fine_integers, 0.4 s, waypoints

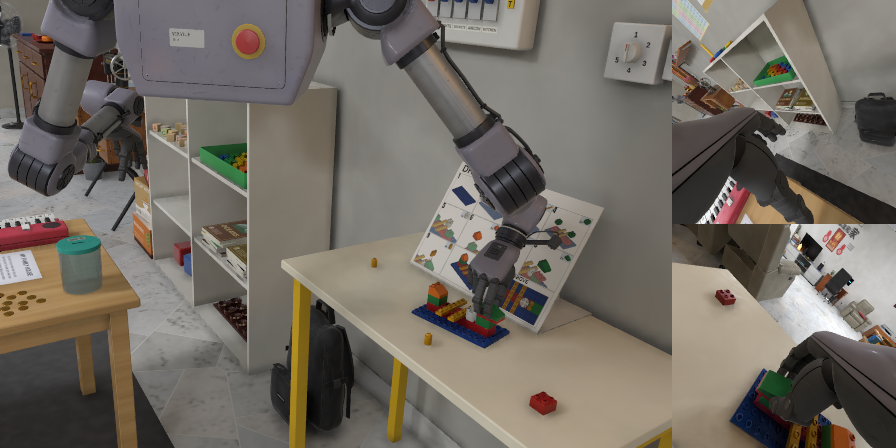R 202 -494 66, 1 3 -100, -79 61 1, 25, tips 15 26 124, 22 67 125, 5 66 124, -12 43 56, -28 40 51. L 488 385 218, 0 0 -100, -100 0 0, 96, tips 15 12 123, 26 -105 124, 5 -106 125, -16 -106 122, -40 -102 103. Base. Camera -952 -258 647, 94 8 -34, 10 -99 5
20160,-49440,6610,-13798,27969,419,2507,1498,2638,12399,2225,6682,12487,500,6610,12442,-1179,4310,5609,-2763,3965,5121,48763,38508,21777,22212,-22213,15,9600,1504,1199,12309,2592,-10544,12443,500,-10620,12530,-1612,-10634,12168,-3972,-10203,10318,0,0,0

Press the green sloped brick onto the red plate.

20140,-49241,6610,-13909,28248,167,1063,1617,3621,12208,2225,6177,12392,500,6107,12348,-1160,4222,5603,-2720,3882,5176,48703,38617,21867,22215,-22223,4,9600,1502,1198,12309,2592,-10543,12444,500,-10620,12530,-1612,-10634,12168,-3972,-10203,10318,-12,10,-2
